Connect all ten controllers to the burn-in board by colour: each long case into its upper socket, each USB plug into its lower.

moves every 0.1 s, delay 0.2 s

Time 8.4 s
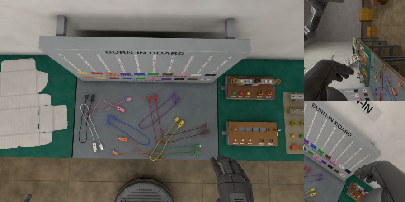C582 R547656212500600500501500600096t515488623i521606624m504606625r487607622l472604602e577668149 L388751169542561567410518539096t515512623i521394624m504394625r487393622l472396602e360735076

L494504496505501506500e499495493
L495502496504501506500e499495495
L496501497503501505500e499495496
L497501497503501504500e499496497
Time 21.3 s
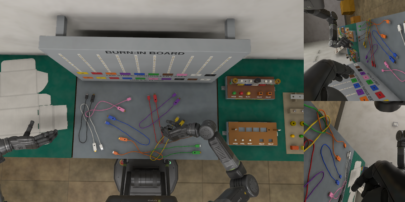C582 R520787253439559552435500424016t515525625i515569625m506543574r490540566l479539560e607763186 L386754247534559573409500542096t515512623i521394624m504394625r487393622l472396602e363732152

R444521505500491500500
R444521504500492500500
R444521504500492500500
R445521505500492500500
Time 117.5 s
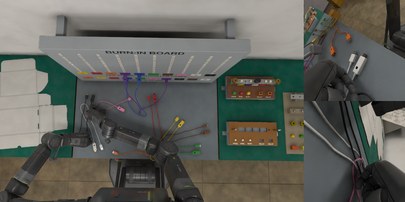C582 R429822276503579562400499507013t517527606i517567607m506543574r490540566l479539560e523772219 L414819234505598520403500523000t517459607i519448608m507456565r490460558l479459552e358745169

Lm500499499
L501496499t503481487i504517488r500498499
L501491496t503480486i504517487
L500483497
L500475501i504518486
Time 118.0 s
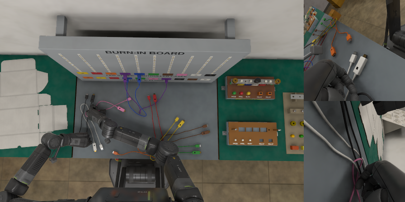C582 R429822276503579562400499507013t517527606i517567607m506543574r490540566l479539560e523772219 L415818233505598520403500523000t517459608i519448609m507455563r490458556l478458551e358744169

L500468506500500499500
Ri499507504 L501462509500500497500
L501457512500500495500
Ri499508504 L500452515500500493500
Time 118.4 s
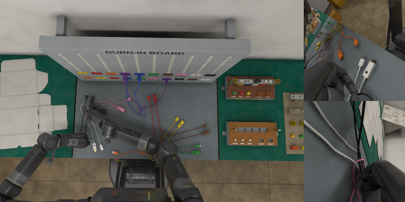C582 R429822276503579562400499507013t517527606i517567607m506543574r490540566l479539560e523772219 L414808234506598520403501523000t517459608i519448609m507455563r490457556l478458551e355737169

L500447517500500492500
L500443517500500490500
L500441516500500489500
L500440513500500489500
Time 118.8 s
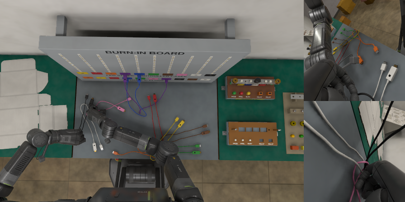C582 R429822276503579562400499507013t517527606i517567607m506543574r490540566l479539560e524772219 L415789239515597521403510523000t517459608i519448609m507455563r490457556l478458551e351728172

L500440508499500489500
L500438503499500489500
L500438495499500490500t503479484i504518484
Ri500501502 L501441486500500491500
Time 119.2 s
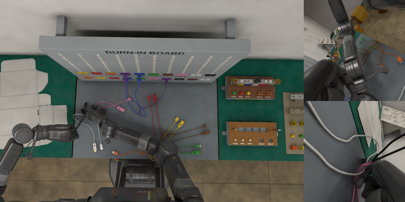C582 R428822275502579561400498506016t517527606i516572609m506544574r490540566l479539560e524772219 L415766243529594521406524523000t517459608i519449609m507455563r490457556l478458551e351724172

Rt500501500i500499500 L501452478499500493500
R506506502t501506498i502491496m500500499r500500499l500500499 L501464472499500495500t503478484e508522483
Rt501512496i503484493m500500497r500500497l500500497 L501479477499500497500
Rt501516494i503481490l501500497 L501490487
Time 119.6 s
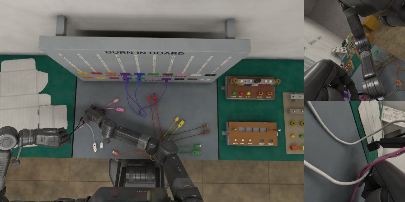C582 R428822275502579561400498506015t517528606i516574610m506544574r490540566l479539560e524772219 L415746238539590520409534522000t517459608i519449609m507455563r490457556l478458551e352731169

Rt501510497i502489495m500500497r500500497
Rt498485505i498509505m500500502r500500502l500500502 Lt504478484
Rt498480507i497513507r500500502l500500502
Rt498479506i497513506
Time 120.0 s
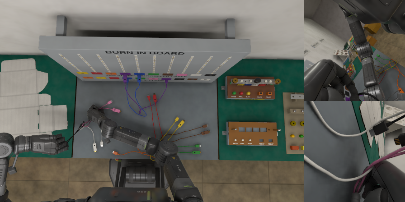C582 R429823276504579561400499507000t519541601i519558602m506543570r490540563l479539557e523772219 L415743233541589520410536522000t517459608i519449609m507455563r490457556l478458551e354735165

Rt500486503m500500502r500500501l500500501
Rt500492501i499505502
Rt501499500i500501501
Rt501504500i500499500
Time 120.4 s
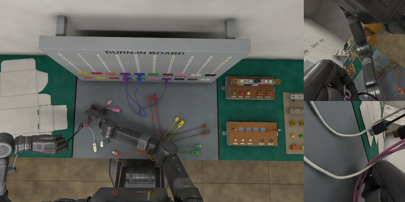C582 R429822276504579561400500507021t516520607i517569608m506543574r490540565l479539559e523771219 L415742233541589520410536522000t517459608i519449609m507455563r490457556l478458551e354735165

Ri500498500
Rt501505499
Ri500499500
Rt501507498i501493497m500500498r500500499l500500499
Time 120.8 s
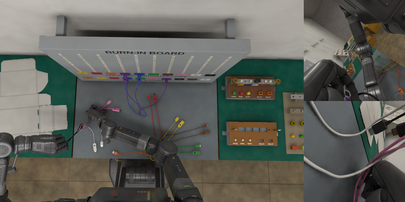C582 R429822276504579561400500507019t516522607i517569608m506543574r490540566l479539559e523771219 L415742233541589520410536522000t517459608i519449609m507455563r490457556l478458551e354735165

Rt501512496i502486494m500500497r500500497l501500497
Rt502514495i503485494m500500497
Rt502511496i502489496m500500497r500500497l501501497
Rt501505500i500496501m500500497r500500497l501501498
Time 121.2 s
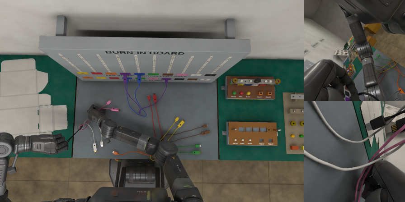C582 R429823276504579561400500507004t517532604i519559604m506543572r490540564l479539557e523772219 L415742233541589520410536522000t517459608i519449609m507455563r490457556l478458551e354735165

Rt500500502i499501503m500500497l500500498
Rt500499502i499502504m500500497r500500497l500500498
Rt500499502i499501503m500500497l500500498
Rm500500497r500501497l500501498
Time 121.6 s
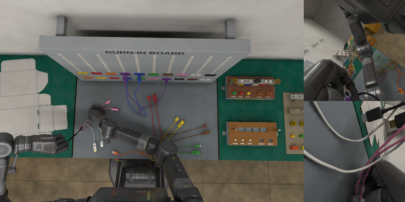C582 R429823276504579561400500507000t518538603i520553603m506543568r490540561l479540555e523772219 L415742233541589520410536522000t517459608i519449609m507455563r490457556l478458551e354735165

Ri499501502m500501498r499501499
Rm500501500r499501500l500501500
Rt500499501i499501502m500500502r500501502l500500502
Rm500500504r500500503l500499503
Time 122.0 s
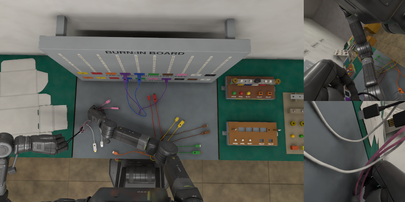C582 R429823275504579561400500507000t517537604i519553605m506544565r490541558l479541552e523772219 L415742233541589520410536522000t517459608i519449609m507455563r490457556l478458551e354735165

Rt500499502i499502503m500500504r500500503l501499503
Rm500500504r500499503
Rl501500502
Rm500500502r500500502
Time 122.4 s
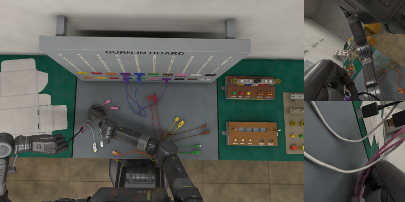C582 R429823275504579561400500507000t517536605i519553606m506544569r490541561l479540556e523772219 L415742233541589520410536522000t517459608i519449609m507455563r490457556l478458551e354735165

Ri500501502m500500502l500500502
Rt500496503i499505504r500500501
R502501502t498487507i497517508m500500502r500500502e500497504
R502500502t498476510i496524508m500500502l500500501e501496506
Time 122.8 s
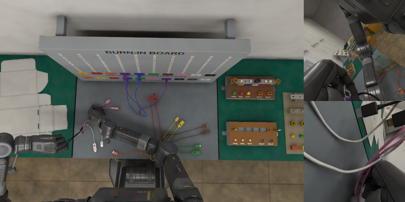C582 R429823275504579561400500507000t517536606i519553606m507543572r490541564l479540558e523772219 L415742233541589520410536522000t517459608i519449609m507455563r490457556l478458551e354735165

R502500502t499479507i497528508r500500502e501495507
R503500501t498482504i497525505l500499501e501495507
R504499501t499485502i499519502e502495507
R507496500t499488501i500514501e507495509
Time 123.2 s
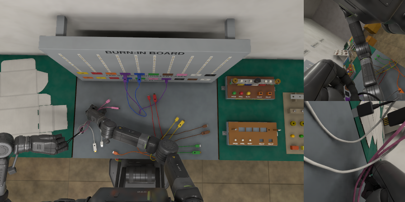C582 R428821275504579562400500507028t513517614i515577615m507543574r490541566l479540559e524770221 L415742233541589520410536522000t517459608i519449609m507455563r490457556l478458551e354735165

R512493498t500492500e513499505
R519483495t502500500i501500500e521502503
R525474493t502505500i500493500
R531467492501501502500t502506500i500491500
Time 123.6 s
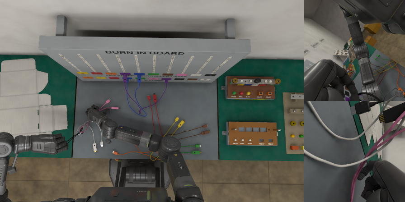C582 R431820275504579561400500507051t513503615i515594616m507543574r490541566l478539560e527769224 L415742233541589520410537522000t517459608i519449609m507455563r490457556l478458551e354735165

R536465492502502503500
R542467491503503506500 L503499507
R546468490505504508500 L506499517
R549473490506505510500 L510498529
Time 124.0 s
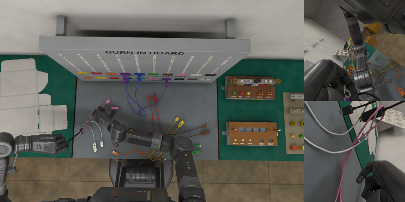C582 R444807272503578563400497508040t515509615i515585616m507543574r490541566l478539560e541770224 L415742233541589520410536522000t517459608i519449609m507455563r490457556l478458551e354735165

R550475491507506511500 L513498537e486444529
R546480491507506511500 L513498539
R540483492507506509500 L511499537e498405536
R535485493506505509500 L509499536
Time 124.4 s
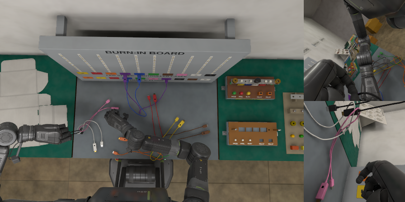C582 R462796268497572569403482514040t515509615i515585616m507543574r490541566l478539560e561773217 L419742244541589519410537522000t517459608i519449609m507455563r490457556l478458551e350722173

R537484493507506509500 L511499538e514443543
R544482492508507511500 L512499540e513477542
R549479491510507512500 L512499537e510498537
R551478490510507513500 L511499531e508504529
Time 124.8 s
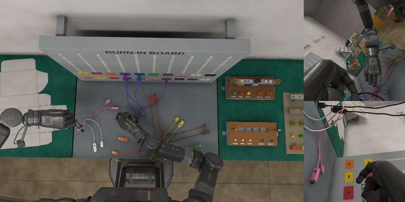C582 R479789265493564576408466520040t515509615i515585616m507543574r490541566l478539560e579774201 L423742261541589519410536522000t517459608i519449609m507455563r490457556l478458551e353689192

R551478490510507512500 L509502525e507506524
R551478489510507511500 L508508521e506508520
R551478490510507510500 L502502506e500507504
R551478490509506510500 L496487484e491508480
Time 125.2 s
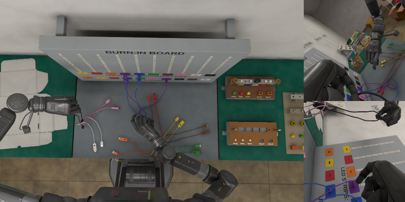C582 R496781262491554584416451522040t515509615i515585616m507543574r490541566l478539560e590772185 L426743271541589519410536522000t517459608i519449609m507455563r490457556l478458551e356690201

R548478491508505509500 L496487485e492504482
R545480490506504507500 L503505506e503498507
R544489491503501502500 L504509512
R546500493500497496500 L499494494
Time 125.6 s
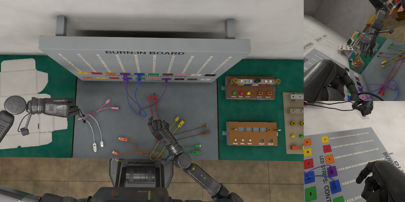C582 R515771258490543590424438521040t515509615i515585616m507543574r490541566l478539560e597767161 L425741268541589520410536522000t517459608i519449609m507455563r490457556l478458551e354693199

R548506492498492491500 L496487486
R549508489497488489500e516469477 L500497496
R549508489496486487500e515471483 L503506507
R548508492497485486500
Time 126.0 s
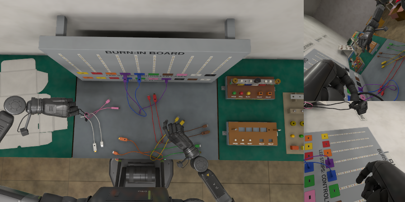C582 R532771255487544589420443516040t515509615i515585616m507543574r490541566l478539560e599759144 L425740268541589520410536522000t517459608i519449609m507455563r490457556l478458551e354692198

R545508493497485486500 L502502505
R542507493498485486500
R541506492499485485500
R541506492500485485500
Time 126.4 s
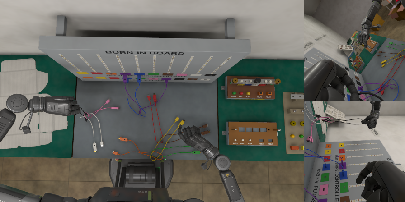C582 R550775250478551583409459501040t515509615i515585616m507543574r490541566l478539560e604749139 L426742270541589520410536522000t517459608i519449609m507455563r490457556l478458551e355692201

R542506492501485485500
R542506492501485486500
R543507492502485486500
R543507492502486487500
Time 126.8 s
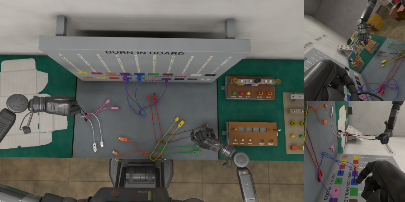C582 R568778246471556578404480479040t515509615i515585616m507543574r490541566l478539560e611740142 L426742270541589520410536522000t517459608i519449609m507455563r490457556l478458551e355692201

R540507493502489489500
R535506494502491491500
R529505495502493493500
R523503496501495495500
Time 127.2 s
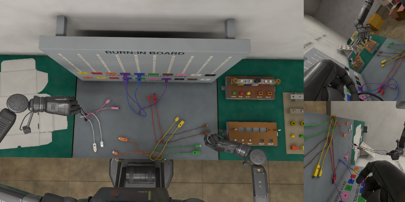C582 R582780243467558574407494464040t515509615i515585616m507543574r490541566l478539560e613737144 L426742270541589520410536522000t517459608i519449609m507455563r490457556l478458551e355692201

R515502497
R507501499500499499500
hold
hold
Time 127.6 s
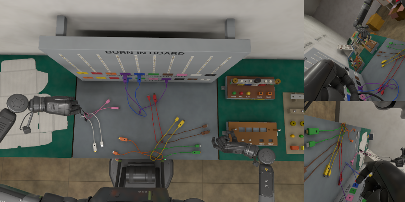C582 R591782241466559573409500458040t515509615i515585616m507543574r490541566l478539560e614736146 L426742270541589520410536522000t517459608i519449609m507455563r490457556l478458551e355692201

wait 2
R498500501 L499499500
hold
R498500501
hold
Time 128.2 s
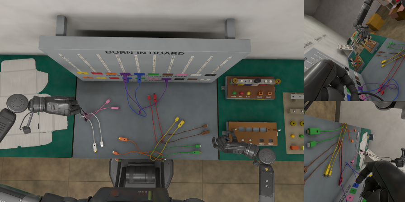C582 R590782241466559573409500458040t515509615i515585616m507543574r490541566l478539560e614736146 L426742270541589520410536522000t517459608i519449609m507455563r490457556l478458551e355692201

hold
R498500501t500501499i500499499
R490501504500502501500t500505493i500495493
R479502508499504503500i501495493
R469503513498508505500t501505494i501495494
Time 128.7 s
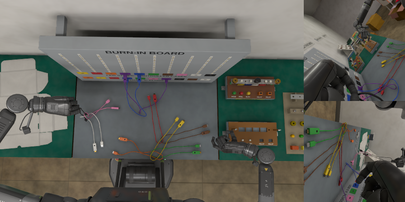C582 R590782241466559573409500458038t515510615i515584616m507543574r490541566l478539560e614736146 L426742270541589520410536522000t517459608i519449609m507455563r490457556l478458551e355692201

R461504515498510506500t501504497i501496497 L499500501
R456505517498513508500t501505498i501496499
R452506518497516510500i500496500
R453506518498518512500t501505500i501495500
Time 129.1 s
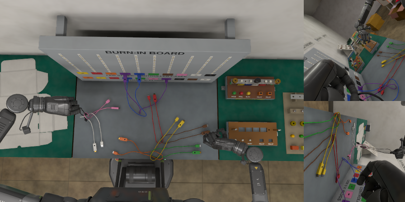C582 R577784246470559575405493468028t516517607i516577608m507543574r490541566l478539560e613738146 L426742270541589520410536522000t517459608i519449609m507455563r490457556l478458551e355692201

R455506517499517512500t501504500i501495500
R457505516499517512500i501495500
R458505516500517512500i500495500
R458505516501518512500t500501500i500495500
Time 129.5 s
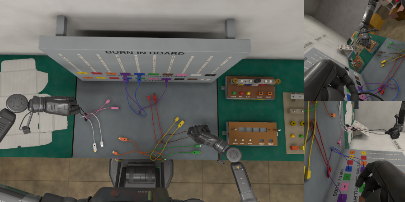C582 R560786253479557579403478491020t517522607i517571608m507543574r490541566l478539560e611743147 L426742270541589520410536522000t517459608i519449609m507455563r490457556l478458551e355692201

R458505516501518512500t500503500i500495500
R456505516502518512500t500504500i501495500
R455506517503517512500t501504500i501495500
R453506518503516511500t501504500i501495500
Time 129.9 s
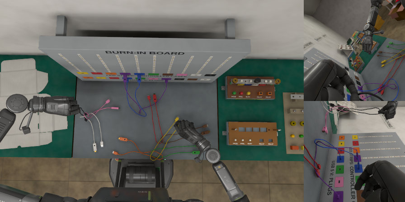C582 R541789260492554584410461516013t517525607i518564608m507543574r490541566l478539560e607753153 L425742270541589520410536522000t517459608i519449609m507455563r490457556l478458551e355692201

R450506519503516511500t500504500i500495500
R452506518503514509500t500504500i501495500
R454507516502511507500t500504500i501495500 L500499500
R457507511497507504500t500504500i501495500
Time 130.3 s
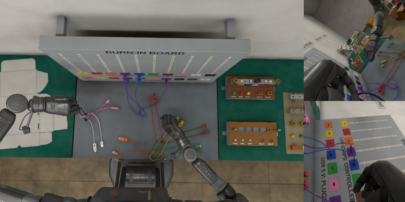C582 R525791266501550587420448531006t518530607i518559608m507543574r490541566l478539560e601763162 L426742270541589520410536522000t517459608i519449609m507455563r490457556l478458551e355692201

R458509507491504502500t500504499i500495499
R459510504485503501500t500504499
R459512503482503502500t500504500e478511542
R460511502481503503500t500504500i500499500
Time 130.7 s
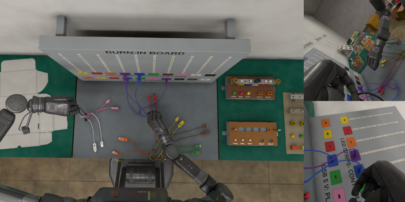C582 R508794270507555583426447542000t518535607i519552608m507543574r490541566l478539560e586776170 L425742270541589520410536522000t517459608i519449609m507455563r490457556l478458551e355692201

R461510502480502503500t500504500
R464509502480502504500t500504500
R465508503480503505500t500505500
R467508502480503505500t500504497i501495497r500500499
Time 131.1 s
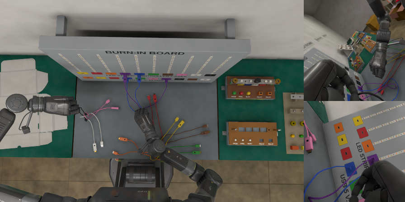C582 R492799271508575566430458557000t518539607i519552608m507543574r490541566l478539560e575781185 L425742270541589520410536522000t517459608i519449609m507455563r490457556l478458551e355692201

R467508502480503506500t501502498i501496498m500500497r500500497l501500498
R468508502480503506500l501500497
R469507502481504507500t500502499m500500497r500500497
R468507502481504508500m500500497r500500497l500501498
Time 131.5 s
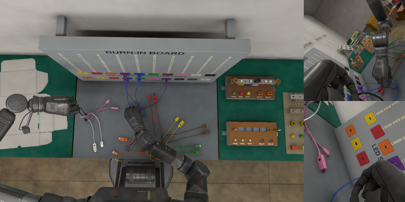C582 R478804271504590543435470570000t518540606i519551608m507543572r490541564l479539558e561783195 L425742270541589520410536522000t517459608i519449609m507455563r490457556l478458551e355692201

R467508502482504508500t500502499i500498499r500501498
R466509503482503509500l500501499
R464510504482503509500r500501499e467494516
R462511505482503510500l500500499e469491519
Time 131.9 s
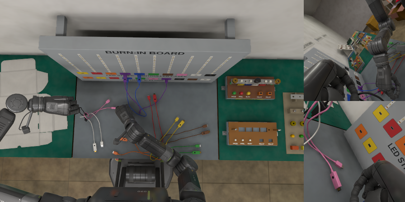C582 R465808271497598518441483579000t517540606i519551608m507544569r490541561l479540556e547784201 L425742270541589520410536522000t517459608i519449609m507455563r490457556l478458551e355692201

R461511506484504510500e474487524
R461512508486503509500i500499499e479484528
R463513509488503508500t500501499e481481530
R467513509492502506500e481481526
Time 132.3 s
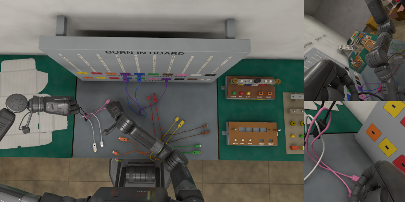C582 R449812272484599495446495584000t517540607i519551608m507543569r490542561l479540555e535780208 L425742270541589520410536522000t517459608i519449609m507455563r490457556l478458551e355692201

R472511509e482482521
R477509507t500502499e484484518
R483507506e487486515
R491509503e492490510
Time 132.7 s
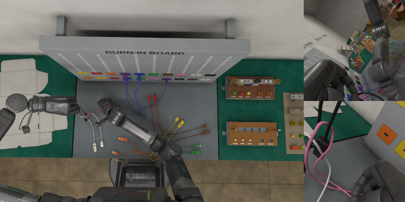C582 R436818275478597486448501585000t517539606i519551608m507543569r490542561l479540555e528773218 L425742270541589520410536522000t517459608i519449609m507455563r490457556l478458551e355692201

R497511501e496494506
R501512499e499497503
R502510499e500498503
Rt501505497i501495497
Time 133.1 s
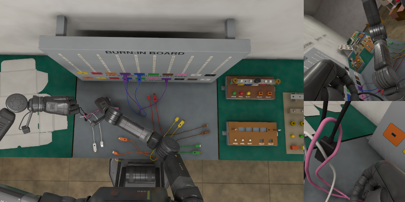C582 R432822276478597486448500585000t517539606i519551608m507543569r490542561l479540555e524769223 L425742270541589520410536522000t517459608i519449609m507455563r490457556l478458551e355692201

Rt502512493i503489493m500500499 L501498499
R501502500t503517489i504484489m500501498r499500498l500501499 L501491499
Rt503518489m500500497l500501498 L501482499
Rm500500497r500501497 L501473499
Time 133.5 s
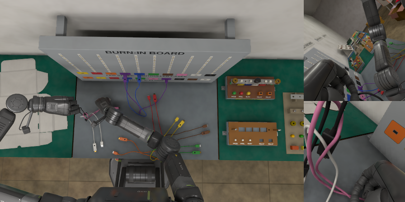C582 R432824276478597487448500585000t518540605i520550607m507544568r490542560l478540555e525768224 L425741270541589520410536522000t517459608i519449609m507455563r490457556l478458551e355692201

Rm500500497l500501498 L501467499
Rr500501498l500501498 L500460499
Ri504485488m500501498 L501455499
Rr500501499 L501454498
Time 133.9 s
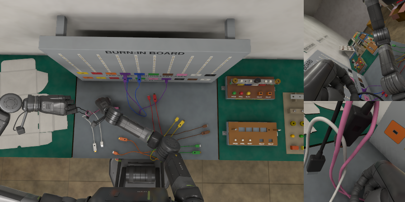C582 R432823276478597487448500585000t518540606i520549607m507544564r490542557l478541552e525768224 L425731269541589520410536522000t517459608i519449609m507455563r490457556l478458551e355690199

L501455498
L501459498
L501463498i504519484
L501481498
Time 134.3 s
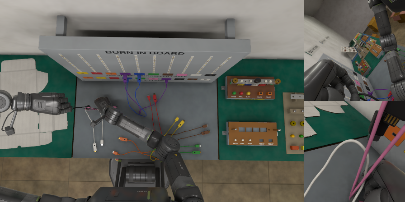C582 R431822277477596487448499585000t518540606i520550607m507545563r490543556l478542551e524768224 L425716269541589520410536522000t518458609i519449609m507455563r490457556l478458551e356685198

L501493499
hold
Lt500499499i500500499m500501504r500501503l501501502
Lm500502507r500502506l501502505
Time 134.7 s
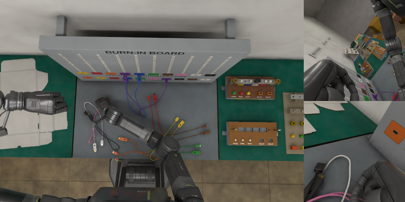C582 R432824277478597487448500585000t518540606i519550607m507545563r490543556l478542551e524768224 L425708269541589520410536522000t518458608i519449609m507455563r490457556l478458551e356682198

Lt501494496i501504497m499501508r500502506l501502506
Lt502487491i502512492m500500499r500499499l500500499
L503499499t502490493i502509494m500500497r500500497l500500498
L503499498t500496497i500504497m500500497r500500497
